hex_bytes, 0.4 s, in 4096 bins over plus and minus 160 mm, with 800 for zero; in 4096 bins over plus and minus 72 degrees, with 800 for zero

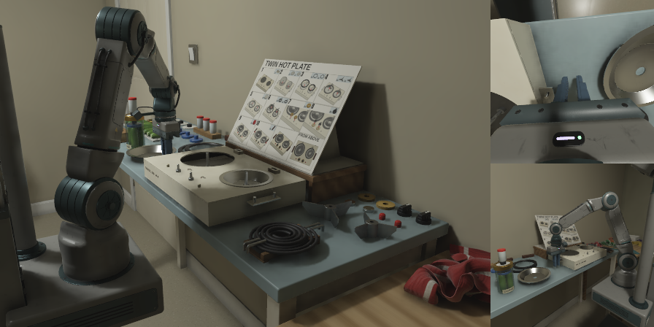R -252 373 1290, 0 100 -1, -54 0 84, 16. Base. Camera 412, 0 29 96, 100 0 0

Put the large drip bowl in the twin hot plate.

7E79FF6B9800800800CCC800800800
